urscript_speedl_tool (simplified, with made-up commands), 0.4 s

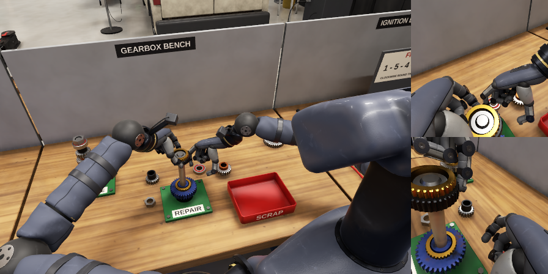R -34 649 674, -29 89 -37, -78 0 62, 38, tips 15 11 114, 15 83 115, 6 44 74, -10 40 66, -21 39 59. L -89 548 629, 47 88 4, 8 0 -100, 33, tips 15 -13 124, 14 -78 125, 7 -44 63, -10 -42 56, -22 -42 51. Camera 1572, -1 61 80, 100 2 0

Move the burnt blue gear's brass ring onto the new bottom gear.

right: speedl(in_tool([0.127, 0.027, 0.087, 0.00, 0.00, 0.00]), a=5)
right: rq_move(155)
right: set_thumb([0.000, 0.000, 0.000])
right: set_index([0.000, 0.000, 0.000])
right: set_middle([0.000, 0.000, 0.000])
right: set_ring([0.000, 0.000, 0.000])
right: set_little([0.000, 0.000, 0.000])
left: speedl(in_tool([0.015, 0.037, -0.108, 0.00, 0.00, 0.00]), a=5)
left: rq_move(208)
left: set_thumb([0.000, 0.000, 0.000])
left: set_index([0.000, 0.000, 0.000])
left: set_middle([0.000, 0.000, 0.000])
left: set_ring([0.000, 0.000, 0.000])
left: set_little([0.000, 0.000, 0.000])
